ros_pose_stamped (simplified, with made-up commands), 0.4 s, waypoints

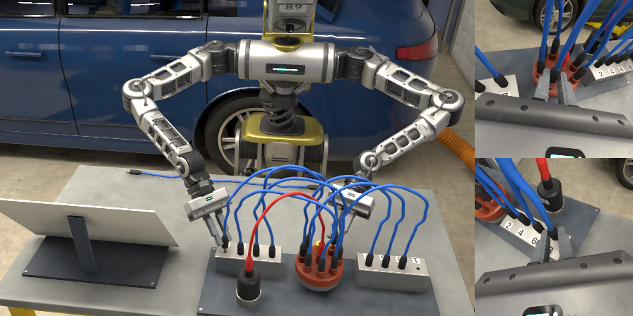R 597 -125 115, 57 48 -67, 64 -77 -1, 15. L 570 155 133, 75 -37 -55, -43 -90 1, 15. Base. Camera 1454 17 970, -81 -10 -57, -12 99 0
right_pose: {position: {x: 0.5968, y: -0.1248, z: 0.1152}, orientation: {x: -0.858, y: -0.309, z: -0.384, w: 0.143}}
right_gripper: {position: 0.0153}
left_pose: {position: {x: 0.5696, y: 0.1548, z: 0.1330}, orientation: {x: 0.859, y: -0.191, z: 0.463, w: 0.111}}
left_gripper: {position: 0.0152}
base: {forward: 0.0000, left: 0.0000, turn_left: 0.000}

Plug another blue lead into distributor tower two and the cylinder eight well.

right_pose: {position: {x: 0.5965, y: -0.1247, z: 0.0948}, orientation: {x: -0.859, y: -0.310, z: -0.383, w: 0.141}}
right_gripper: {position: 0.0005}
left_pose: {position: {x: 0.5695, y: 0.1544, z: 0.1129}, orientation: {x: 0.859, y: -0.191, z: 0.463, w: 0.110}}
left_gripper: {position: 0.0002}
base: {forward: 0.0001, left: 0.0000, turn_left: 0.000}
